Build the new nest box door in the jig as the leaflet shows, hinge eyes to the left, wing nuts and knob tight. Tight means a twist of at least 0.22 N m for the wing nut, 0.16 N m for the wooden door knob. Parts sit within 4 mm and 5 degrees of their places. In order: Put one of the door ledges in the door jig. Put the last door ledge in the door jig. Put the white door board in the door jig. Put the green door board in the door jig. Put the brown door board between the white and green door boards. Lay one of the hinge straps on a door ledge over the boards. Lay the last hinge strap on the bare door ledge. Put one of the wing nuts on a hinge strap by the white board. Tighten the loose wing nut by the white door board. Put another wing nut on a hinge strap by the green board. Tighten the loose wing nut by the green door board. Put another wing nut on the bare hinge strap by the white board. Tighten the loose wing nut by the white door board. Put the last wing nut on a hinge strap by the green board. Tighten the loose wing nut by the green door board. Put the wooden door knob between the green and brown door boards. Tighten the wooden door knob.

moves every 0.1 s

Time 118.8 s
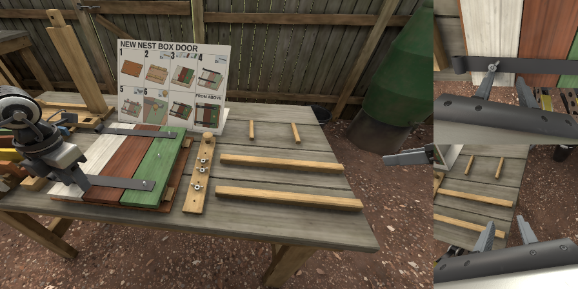C542 R592571318480578559595501531044e626549221 L412596319500600500595500470044e372534259 E512542

L492500516
L501500522
L508500525
L512500520501500500500
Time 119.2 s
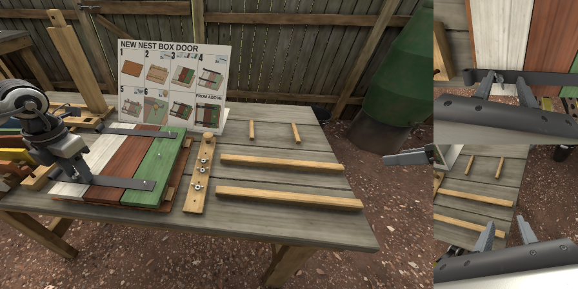C542 R592571318480579559595500531044e626549221 L412596327500600500596500471044e374532266 E512542

L514500509
L517499500
L519499494
L514500489
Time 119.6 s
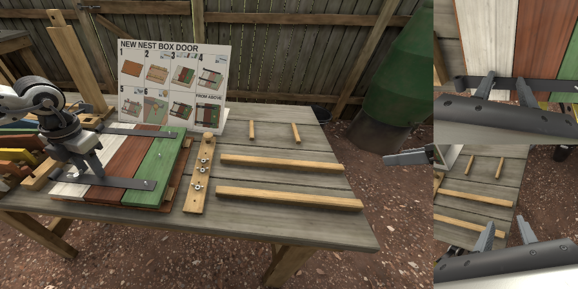C542 R592571318480579559595500531044e626549221 L418596328500600500596500471045e376531271 E512542

L507500485
L498500479
L492500476
L488500481
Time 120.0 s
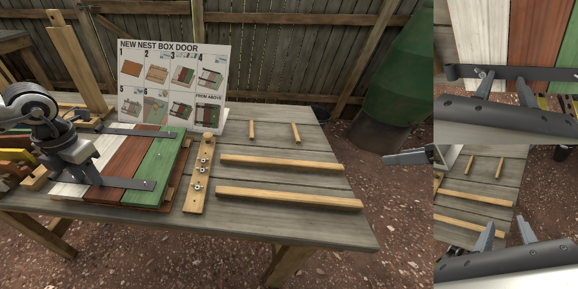C542 R592571318480579559595501531044e626549221 L419596320500600501596500471044e374532264 E512542

L486501490
L483501501
L481500506
L486500505
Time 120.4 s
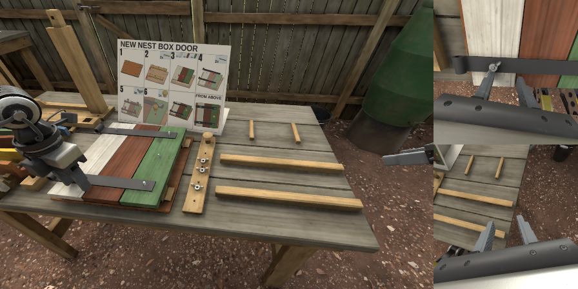C542 R592571318480578559595501531044e626549221 L412596319500600500596500471044e372533259 E512542

hold
hold
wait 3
L501500500
hold
